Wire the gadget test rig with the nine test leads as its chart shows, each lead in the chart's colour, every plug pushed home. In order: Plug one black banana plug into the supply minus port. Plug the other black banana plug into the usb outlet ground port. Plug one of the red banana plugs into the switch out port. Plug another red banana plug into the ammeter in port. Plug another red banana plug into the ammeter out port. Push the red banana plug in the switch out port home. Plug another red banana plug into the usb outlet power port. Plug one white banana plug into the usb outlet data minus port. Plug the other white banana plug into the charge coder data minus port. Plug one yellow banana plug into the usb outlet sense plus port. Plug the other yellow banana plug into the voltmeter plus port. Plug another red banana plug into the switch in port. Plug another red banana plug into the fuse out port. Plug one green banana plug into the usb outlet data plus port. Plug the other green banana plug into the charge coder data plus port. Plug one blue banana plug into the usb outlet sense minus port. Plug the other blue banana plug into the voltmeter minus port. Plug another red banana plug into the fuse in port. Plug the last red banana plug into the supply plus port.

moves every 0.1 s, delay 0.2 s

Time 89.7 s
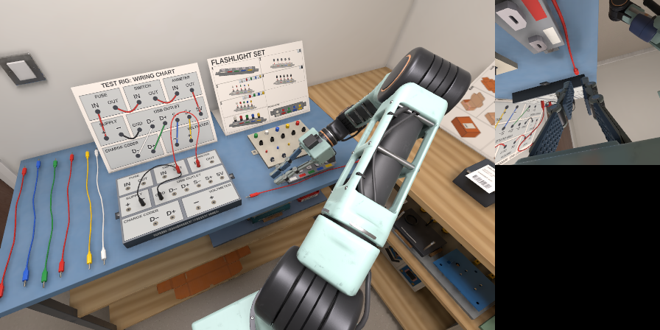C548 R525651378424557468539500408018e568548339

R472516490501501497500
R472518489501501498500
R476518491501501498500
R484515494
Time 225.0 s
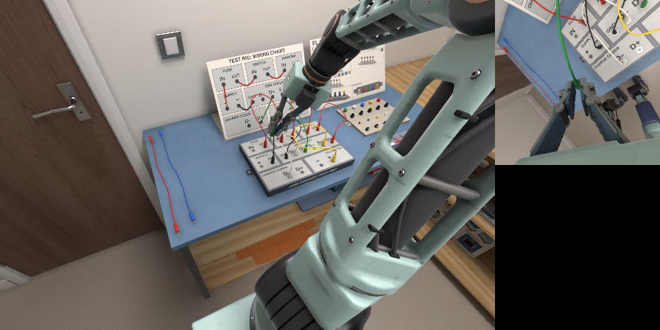C548 R522606386462591517592539497010e548504295

R543504499525487490500
R538517499521489490500
R529530499517492492500
R516544500512495494500
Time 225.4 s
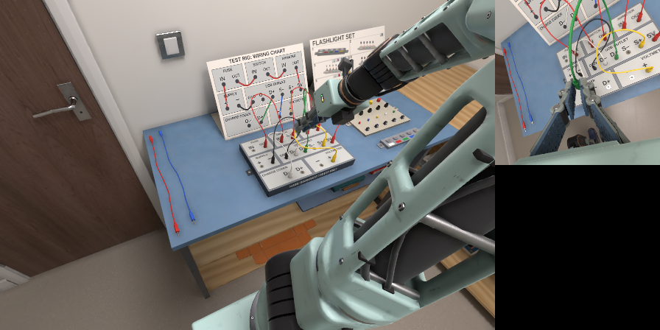C548 R541604386467582547593520530010e547501280

R506553500507497496500
R500554500503498497500
R499551500502499498500
R499542500
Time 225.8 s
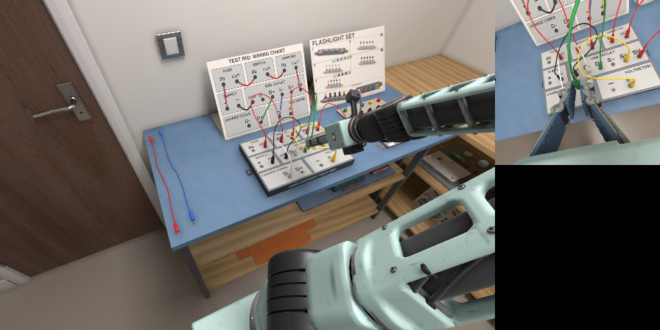C548 R549622386470575559591505540010e571513277

R500534499
R499524499
R499515500
R500507500
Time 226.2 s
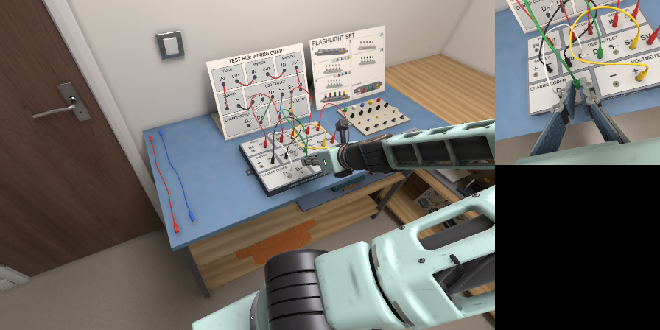C548 R549642386470574561591503541010e587528283

hold
hold
hold
hold
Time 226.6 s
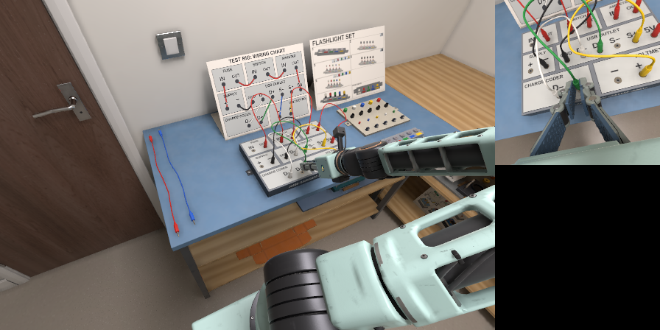C548 R549646386471574560591503541010e589531285

hold
hold
hold
hold
